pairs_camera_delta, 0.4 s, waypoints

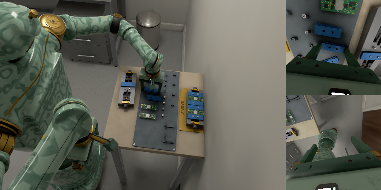R -155 166 666, -1 55 83, -13 83 -55, 110. L 41 -33 1141, -1 55 84, -97 -20 12, 74. Base. Camera 1804, 1 -55 -83

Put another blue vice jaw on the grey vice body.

R: position x=+0 y=+0 z=+0 | L: position x=+0 y=+0 z=+0 grip=-10 | base forward=+0 left=+0 turn_left=+0.0
